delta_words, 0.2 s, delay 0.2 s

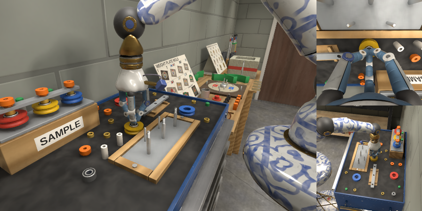R -68 252 475, 0 100 0, -87 0 -50, 0, tips 0 -8 147, 7 4 148, -7 4 148. Base. Camera 295, 0 41 91, 100 -1 0

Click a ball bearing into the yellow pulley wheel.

R left 2 down 14 away 1t500506497i492496496m508496496 B500500500
